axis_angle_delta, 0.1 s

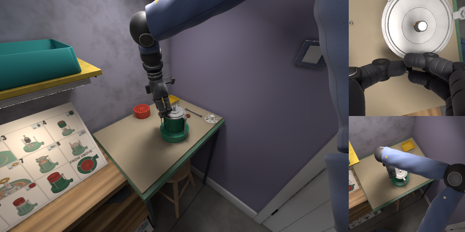R 677 -36 161, 2 -10 -99, -95 -33 2, 0, tips 0 -12 159, 15 5 157, -15 13 161. Base. Head -8 36. Camera 142 -16 535, 80 -12 -59, -15 -99 0

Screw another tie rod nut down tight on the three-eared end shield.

position: -0.4 0.0 -0.1; rotation: -0.01 -0.09 -1.00 22.1; thumb: 0.0 0.6 -0.4; index: 0.0 0.0 0.0; middle: 0.0 -0.8 -0.4
head: 0.1 0.0
